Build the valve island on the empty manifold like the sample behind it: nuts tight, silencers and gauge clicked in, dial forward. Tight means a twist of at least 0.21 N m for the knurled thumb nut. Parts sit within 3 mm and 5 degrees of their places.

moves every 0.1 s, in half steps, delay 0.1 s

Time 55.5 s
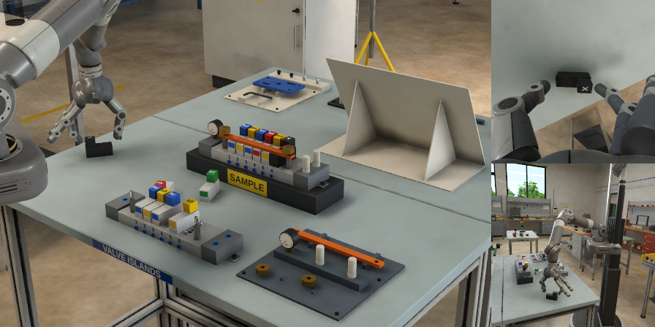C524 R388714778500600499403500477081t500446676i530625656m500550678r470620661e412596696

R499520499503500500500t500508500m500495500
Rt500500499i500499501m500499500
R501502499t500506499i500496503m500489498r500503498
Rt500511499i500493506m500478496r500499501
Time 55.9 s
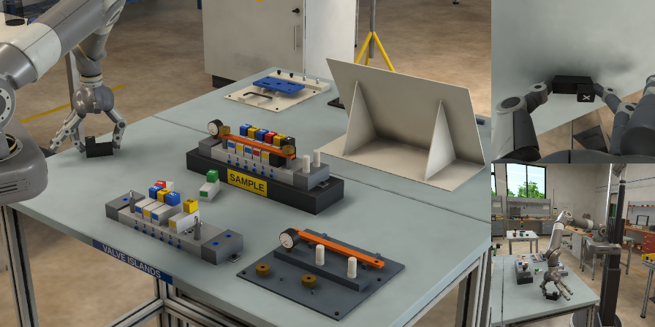C524 R388720778500600501403500477071t500451676i530625656m500545678r470620661e412599697

Rt500517498i500493506m500472494r500495504
Ri500492506r500491507
Rt500520497i500492506m500472494r500491507
Ri500492506r500492506
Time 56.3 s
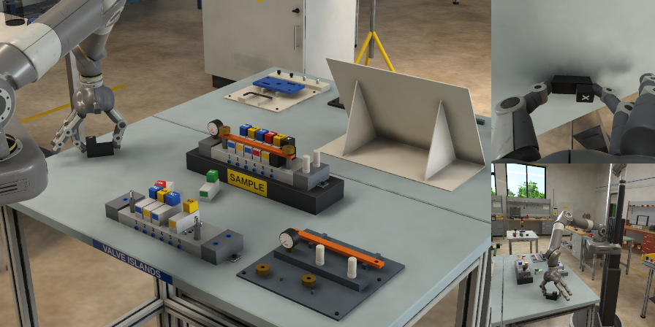C524 R388720778500600501403500477068t500451676i530617663m500542678r470616664e412599697

Ri500492505r500494504
Ri500492505r500497502
Ri500492505r500499501
R499498499i500492505r500498501
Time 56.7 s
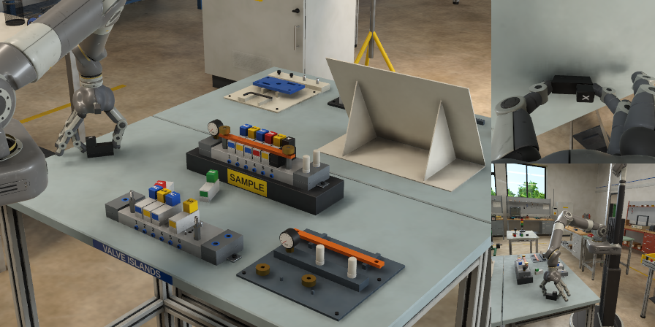C524 R388720778500600501403500477068t500451676i530609669m500542678r470608670e413599697

R500488500i500492504r500499501
R500474500
R501452499
R500432500t500519497i500496501
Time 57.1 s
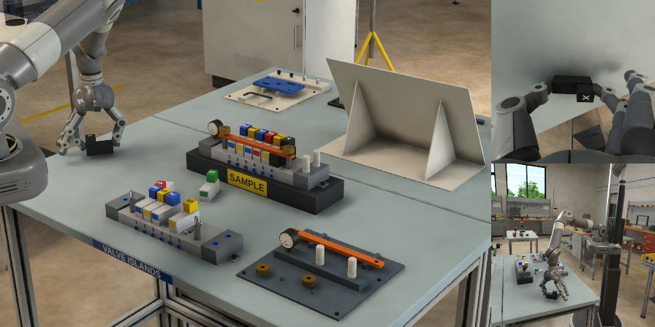C524 R388717778500600501403500477068t500451676i530598675m500542678r470605672e413598696

R500410500
R500394497
R507388488500508500500e501436463
R518396469500518500500e509436454
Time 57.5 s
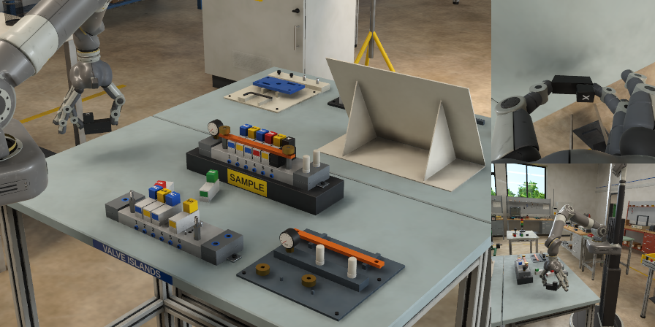C524 R388699778500600501403500476068t500451676i530594676m500542678r470606672e412586691

R536434442499532501500
R551474420499546501500
R557496408497552500500
R557498406497554500500
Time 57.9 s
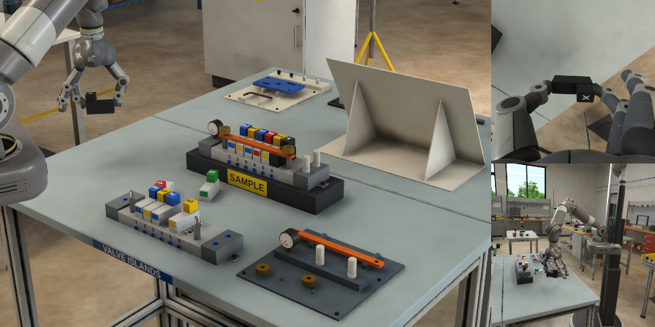C524 R395684766500600501400500500068t500451676i530594676m500542678r470606672e416572678

R555500407499554501500
R555500407499554501500e516458430
R557500406499552501500e512460431
R555500407499552499500e504460431
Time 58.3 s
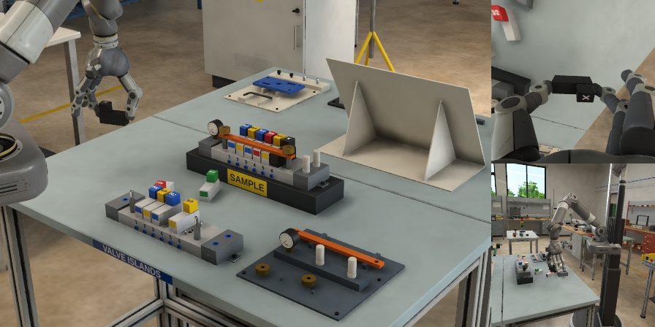C524 R407684746500600501408500540068t500451676i530594676m500542678r470606672e420562663

R555500407499554499500e496462435
R555498407499554501500
R555498407499552501500
R555500407499552501500
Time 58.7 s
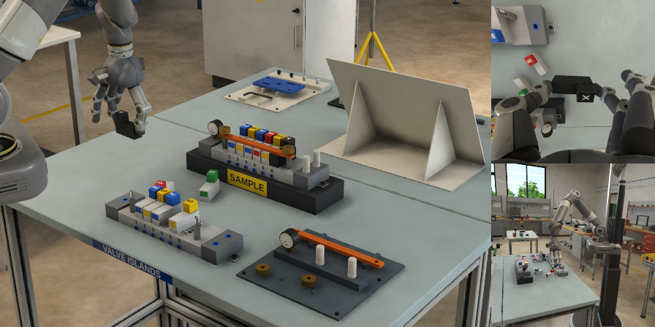C524 R418684728501600501428500570068t500451676i530594676m500542678r470606672e419553647

R555500407499552501500
R557500408499552501500
R557500408499554499500
R555500407499554499500
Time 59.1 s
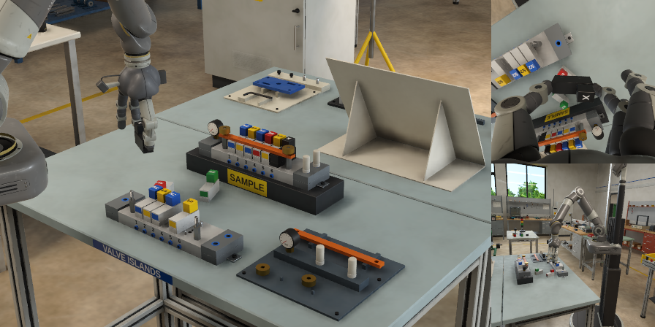C524 R432684705500600501466499594068t500451676i530594676m500542678r470606672e416546635

R555498407499552501500
R555498407499552501500
R555500407499552499500
R555500407499552499500
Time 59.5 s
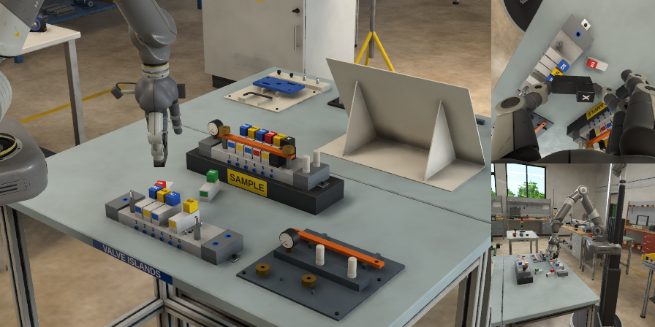C524 R443684687500600501502499600068t500451676i530594676m500542678r470606672e411542625

R555500410499552501500e497496462
R557502408499552501500
R554516411500550500500
R546536424499544499500
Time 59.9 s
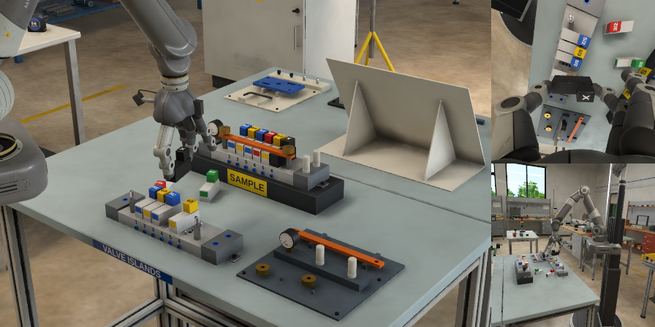C524 R455684667500600500541500591068t500451676i530594676m500542678r470606672e410541618

R528566454499528499500
R512590483
R500584497499502499500
R497560503
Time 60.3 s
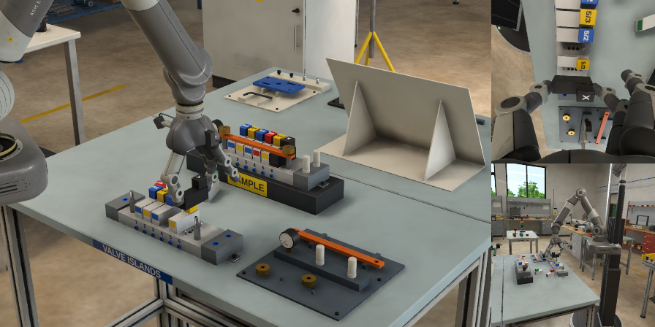C524 R464698653500600500565500576068t500451676i530594676m500542678r470606672e420548616

R497536503
R499522501
hold
R500502500
